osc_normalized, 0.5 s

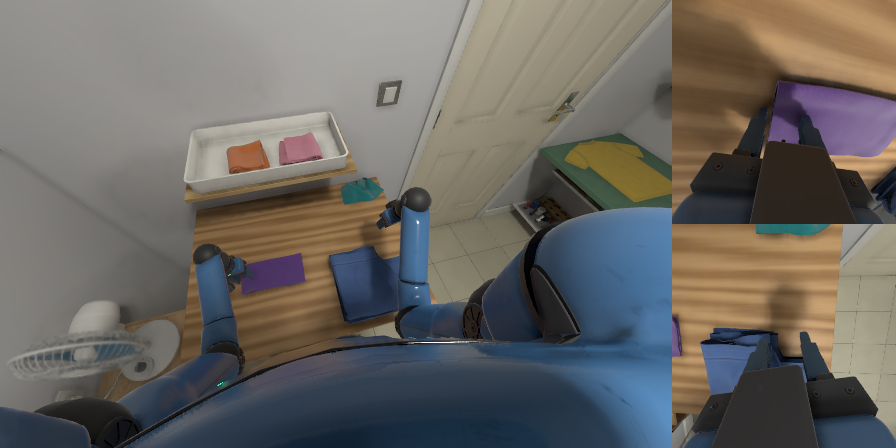R 491 -313 944, 34 6 -94, 17 -98 0, 45. L 485 251 778, 0 -17 -98, 0 -98 17, 46. Base. Camera 98 -18 1629, 53 -14 -84, -26 -97 0

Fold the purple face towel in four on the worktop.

[0.000, 0.000, 0.000, 0.000, 0.000, 0.000, 0.05, 0.002, -0.031, -0.006, 0.000, 0.000, 0.000, 0.32, 0.000, 0.000, 0.000]
